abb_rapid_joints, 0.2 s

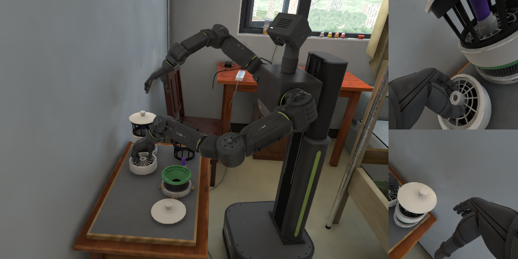R joints 129 34 -124 95 -91 57 -119, 601 -149 284, 0 0 -100, 100 0 0, 81, tips 13 -10 103, 18 89 104, 3 90 105, -11 90 102, -24 88 86. L joints 66 23 -67 73 43 -64 38, 666 89 70, 0 0 -100, -98 18 0, 29, tips 13 -13 105, 18 -55 105, 3 -55 105, -11 -55 102, -23 -57 92. Torso joints 620. Base. Camera 572 1109 742, -11 -88 -46, -99 10 3
T_ROB_R: MoveAbsJ [128.9,33.7,-123.8,94.5,-91.1,57.2,-119.3], vmax, fine, tool0;
T_ROB_R: g_MoveTo 80.6;
T_ROB_R: Set_thumb [12.5,-10.4,103.3];
T_ROB_R: Set_index [17.7,89.0,104.3];
T_ROB_R: Set_middle [3.3,89.6,105.3];
T_ROB_R: Set_ring [-10.5,89.9,102.2];
T_ROB_R: Set_little [-23.7,87.8,85.8];
T_ROB_L: MoveAbsJ [65.9,22.7,-67.3,72.6,42.6,-64.4,38.4], vmax, fine, tool0;
T_ROB_L: g_MoveTo 29.1;
T_ROB_L: Set_thumb [12.7,-13.4,104.6];
T_ROB_L: Set_index [17.9,-54.9,105.2];
T_ROB_L: Set_middle [3.5,-55.2,105.4];
T_ROB_L: Set_ring [-10.8,-55.4,102.2];
T_ROB_L: Set_little [-23.4,-57.3,92.1];
Set_torso [620.3];
Set_base [0.0,0.0,0.0];

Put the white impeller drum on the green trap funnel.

T_ROB_R: MoveAbsJ [128.9,33.7,-123.8,94.5,-91.1,57.2,-119.4], vmax, fine, tool0;
T_ROB_L: g_MoveTo 17.8;
T_ROB_L: Set_thumb [12.7,-21.5,104.6];
T_ROB_L: Set_index [17.9,-52.7,105.3];
T_ROB_L: Set_middle [3.5,-53.4,105.4];
T_ROB_L: Set_ring [-10.8,-53.0,102.3];
T_ROB_L: Set_little [-23.4,-54.2,92.0];
Set_base [0.0,-0.1,0.0];
